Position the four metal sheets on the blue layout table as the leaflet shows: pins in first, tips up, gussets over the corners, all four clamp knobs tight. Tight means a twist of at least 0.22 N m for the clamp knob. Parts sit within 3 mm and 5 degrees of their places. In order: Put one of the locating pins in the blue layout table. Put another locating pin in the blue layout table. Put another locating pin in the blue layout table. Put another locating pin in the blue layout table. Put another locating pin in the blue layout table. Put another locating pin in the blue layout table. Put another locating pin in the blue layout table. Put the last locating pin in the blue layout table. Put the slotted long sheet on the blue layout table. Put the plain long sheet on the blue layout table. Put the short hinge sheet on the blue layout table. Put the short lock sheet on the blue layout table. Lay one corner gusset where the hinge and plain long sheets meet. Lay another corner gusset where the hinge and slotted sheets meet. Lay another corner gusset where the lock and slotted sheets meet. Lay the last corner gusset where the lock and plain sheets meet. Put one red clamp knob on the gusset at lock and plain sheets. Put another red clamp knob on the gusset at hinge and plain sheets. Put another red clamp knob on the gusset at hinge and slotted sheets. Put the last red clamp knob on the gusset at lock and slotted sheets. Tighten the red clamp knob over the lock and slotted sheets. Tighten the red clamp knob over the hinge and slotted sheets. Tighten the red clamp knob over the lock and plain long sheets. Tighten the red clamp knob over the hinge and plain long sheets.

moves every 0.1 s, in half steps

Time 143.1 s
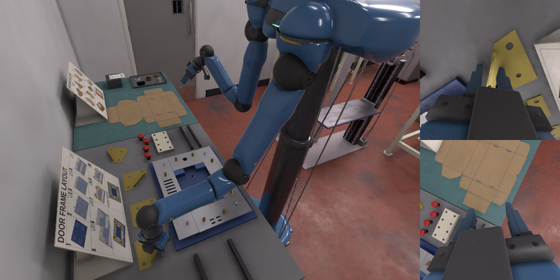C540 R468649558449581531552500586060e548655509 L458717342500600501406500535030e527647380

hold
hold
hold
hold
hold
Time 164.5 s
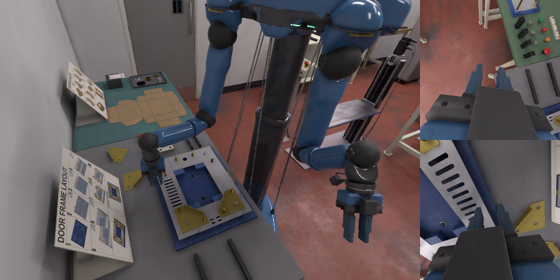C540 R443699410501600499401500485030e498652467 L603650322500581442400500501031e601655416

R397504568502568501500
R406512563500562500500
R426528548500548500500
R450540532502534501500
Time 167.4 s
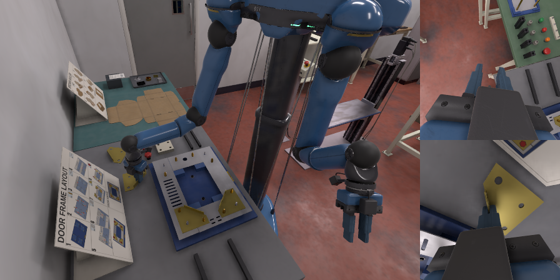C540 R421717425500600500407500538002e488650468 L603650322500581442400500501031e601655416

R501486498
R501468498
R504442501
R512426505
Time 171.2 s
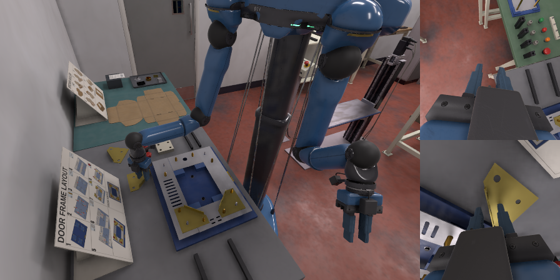C540 R426714426500600500406500534030e493652470 L603650322500581442400500501031e601655416

R501530498
R501518498
hold
R500500500
R500500500499498502470
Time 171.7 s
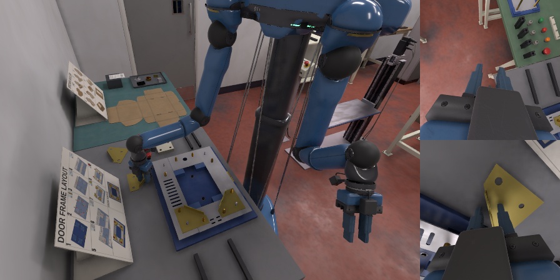C540 R426717425500600500406500534030e492652470 L603650322500581442400500501031e601655416

hold
R500500500500500500500
hold
hold
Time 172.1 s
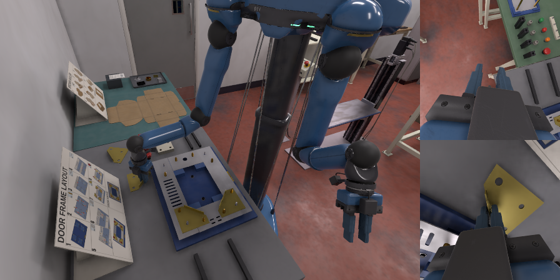C540 R426717425500600500406500534002e493652470 L603650322500581442400500501031e601655416

hold
hold
hold
R500480500
R502458501
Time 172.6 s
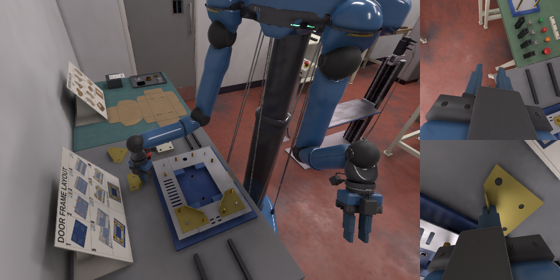C540 R426716425500600500406500534002e493652470 L603650322500581442400500501031e601655416

R507436504
R520422507
R547430516
R573452525501502498500
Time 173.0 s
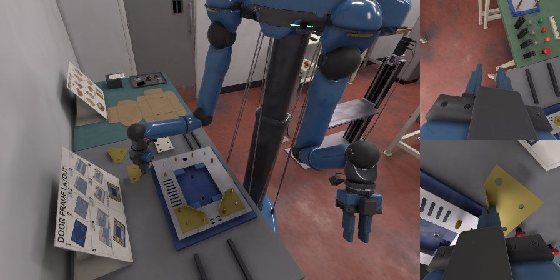C540 R431701427499600500406500534002e497653472 L603650322500581442400500501031e601655416

R598474532
R613490537
R608500536
R589504530
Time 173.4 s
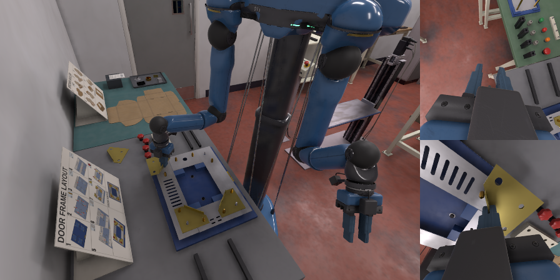C540 R454698434500600500406500535002e514655484 L603650322500581442400500501031e601655416

R559510520500502500500
R532512511
R515508504
hold
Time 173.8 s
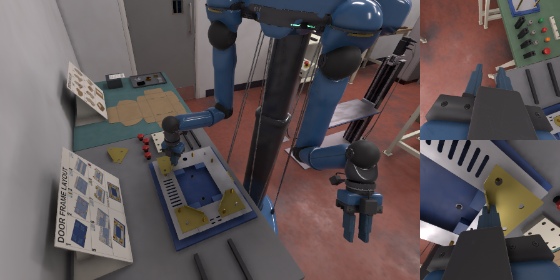C540 R463700437500600500407500536002e521654491 L603650322500581442400500501031e602655416

hold
hold
hold
R500498500
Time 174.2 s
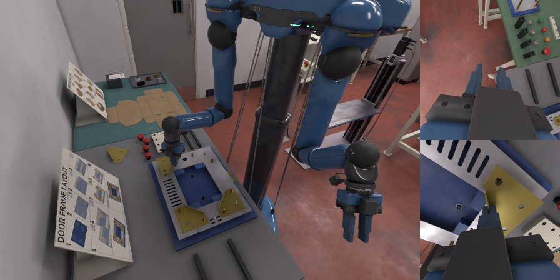C540 R463700437500600500407500536002e521654491 L603650322500581442400500501031e601655416

R500498497
R500502497
R500508500
R500510500
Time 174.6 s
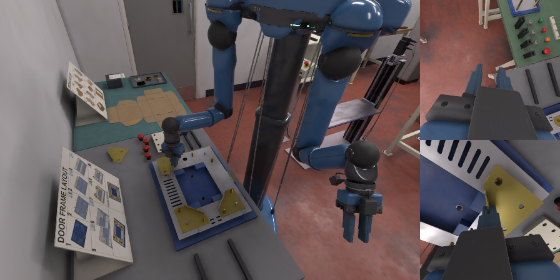C540 R463701437500600500407500536002e521654491 L603650322500581442400500501031e601655416

R500508500
R500508500
R502510501
R502510501
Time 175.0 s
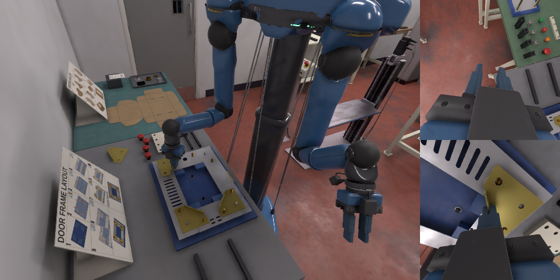C540 R463704437500600500407500536002e521654491 L603650322500581442400500501031e601655416

R500508500
R500508500
R500508500
R502508501
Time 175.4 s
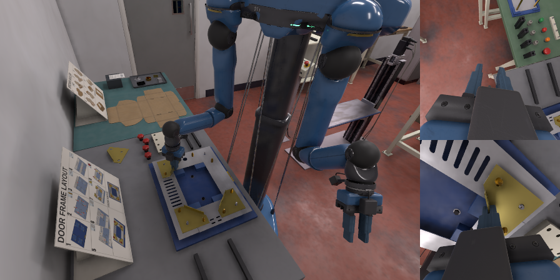C540 R463706437500600500407500536002e521654491 L603650322500581442400500501031e601655416

R500510500
R500510500
hold
hold
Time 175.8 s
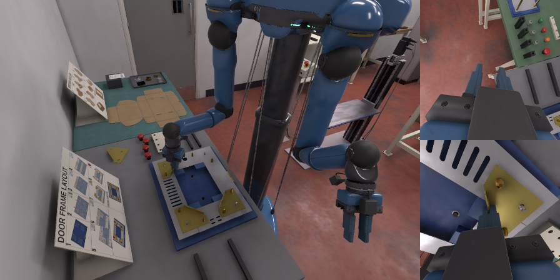C540 R463708437500600500407500536002e521654491 L603650322500581442400500501031e601655416

R500502503500500500528
hold
R500500500
hold
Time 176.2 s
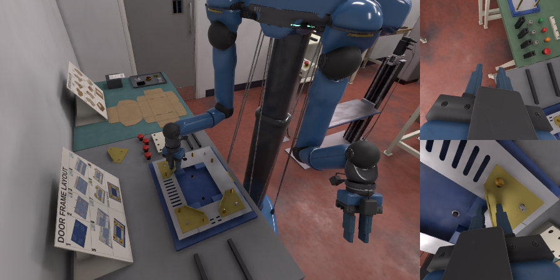C540 R463708437500600500407500536030e522654491 L603650322500581442400500501031e601655416

hold
R500496500
R499482502
R495468503500502500500
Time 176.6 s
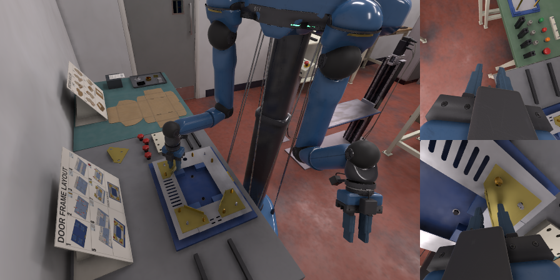C540 R462705437500600500407500536030e521654491 L603650322500581442400500501031e601655416

R475464508497516500500
R450466513496534502500
R418478520493554505500
R393490528491570508500
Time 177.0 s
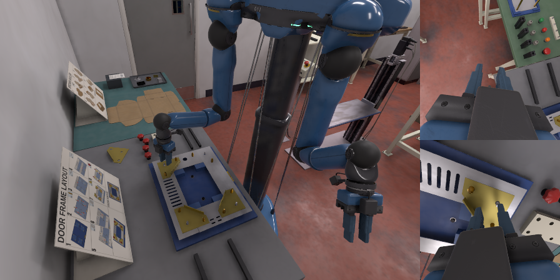C540 R449699441497600496423500563030e518655487 L603650322500581442400500501031e601655416

R381498534491578511500
R377500535491580514500
R376500537493580515500
R377498538496580515500
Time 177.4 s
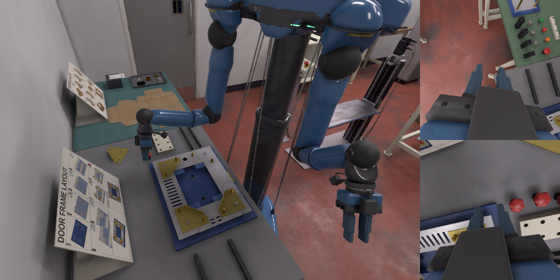C540 R421699449484599495473500596030e506655481 L603650322500581442400500501031e601655416

R376498540500580516500
R376500540503580515500
R377500541503580515500
R380500541504580517500
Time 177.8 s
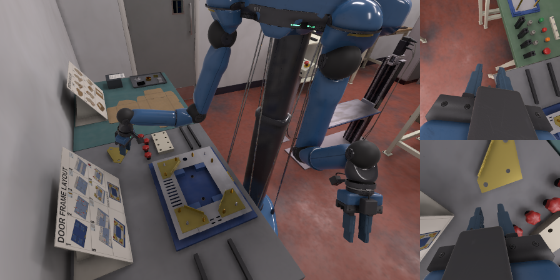C540 R394699458475596509534500594030e488651476 L603650322500581442400500501031e602655416

R386502540508578515500
R396506538510572513500
R419520529507556511500
R442534520505538507500
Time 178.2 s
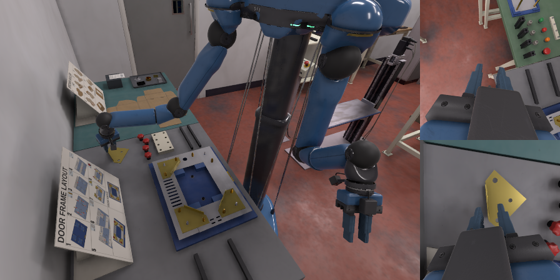C540 R374703465477593527574499567030e466641471 L603650322500581442400500501031e601655416

R471540510505520504500
R490536502502508501500
R501522498
R501506498
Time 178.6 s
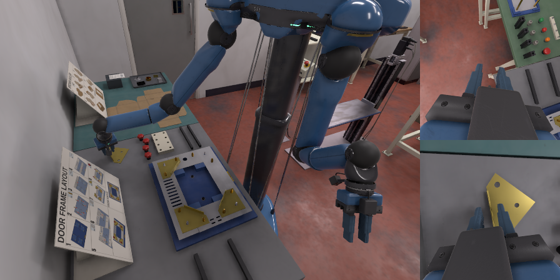C540 R371709466478593530579499562030e459636469 L603650322500581442400500501031e601655416

hold
hold
R501512498500498503500
R500526497
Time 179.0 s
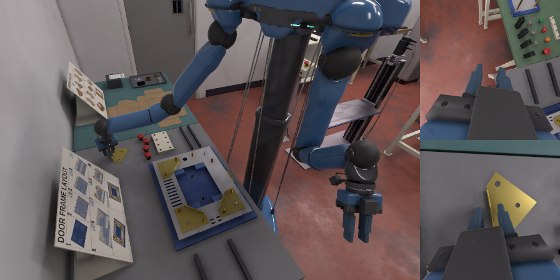C540 R371712466477593529578500563030e460636469 L603650322500581442400500501031e601655416

R501530498
R500526497
R501516498
hold
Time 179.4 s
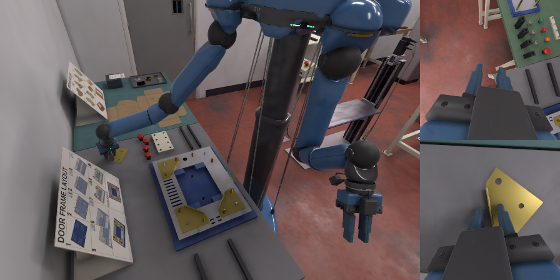C540 R371716466476593529578500563030e458634468 L603650322500581442400500501031e601655416

hold
R500500500500500500470
R500500500
hold
hold
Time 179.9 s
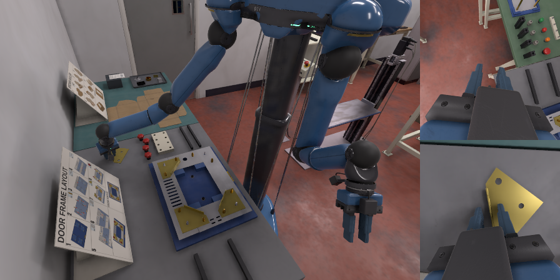C540 R371716466476593529578500563028e457634468 L603650322500581442400500501031e601655416

hold
hold
hold
hold
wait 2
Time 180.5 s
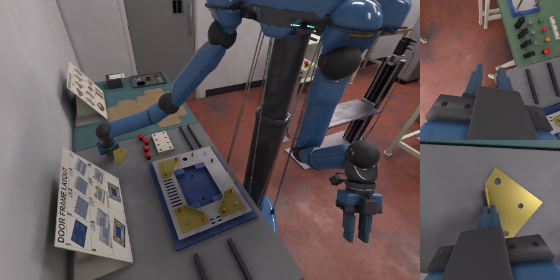C540 R371716466476593529578500563002e458634468 L603650322500581442400500501031e601655416

R502480501
R503460500
R508436499
R523424498500498500500
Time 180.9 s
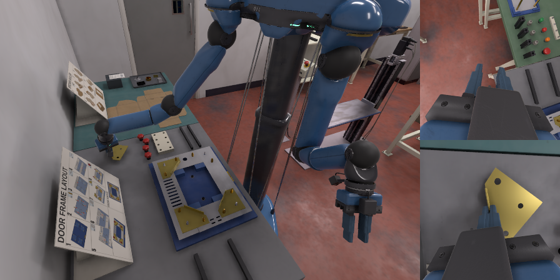C540 R372708466476593529578500563002e462638469 L603650322500581442400500501031e601655416

R549432494500492500500
R577454491502490501500
R603476489503488500500
R619492485501486498500
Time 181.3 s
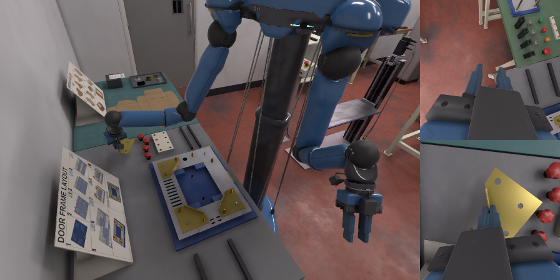C540 R388697464474593527573501568002e479648473 L603650322500581442400500501031e601655416

R625500484501484498500
R626500486501484498500
R625500487500486500500
R624502486500484500500
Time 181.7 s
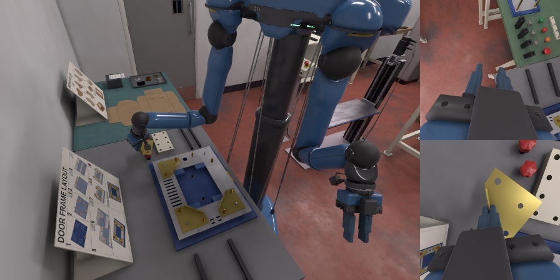C540 R415697460470592524565501576002e505655480 L603650322500581442400500501031e601655416

R625502484501484498500
R626500486501486498500
R626500486501484498500
R624502486501484498500
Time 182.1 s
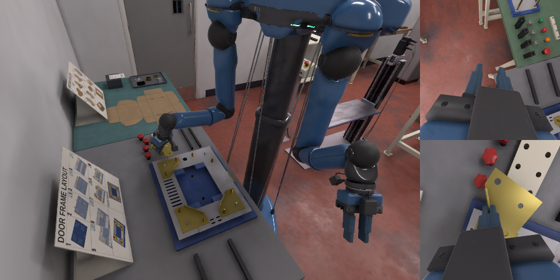C540 R443697457468592521555500584002e525654493 L603650322500581442400500501031e601655416

R624502486498484499500
R624502486498484499500
R617502485501486498500
R608502486501486498500
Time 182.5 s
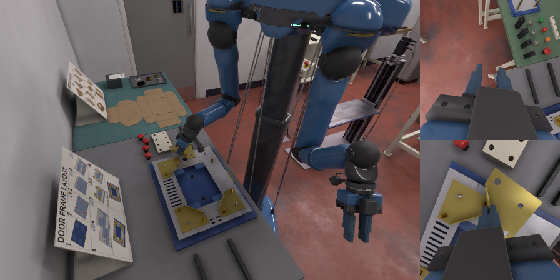C540 R470697454465592517545501589002e530649513 L603650322500581442400500501031e601655416

R601502488500486497500
R597502490500488497500
R577506491501492498500
R549510494500494500500
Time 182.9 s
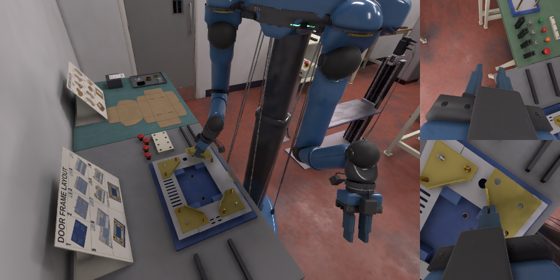C540 R490698451464592514537500593002e516646523 L603650322500581442400500501031e601655416

R527508496
R511504499
hold
hold
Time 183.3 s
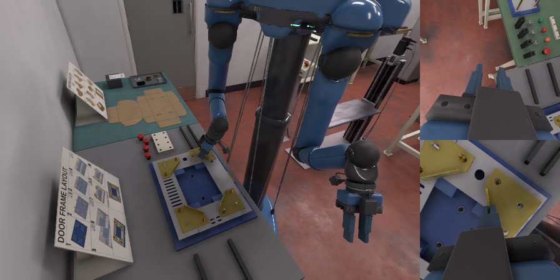C540 R493699451464593513536501593002e512646523 L603650322500581442400500501031e601655416

hold
R500500500501498498500
hold
R500504500503500500500
R500508500
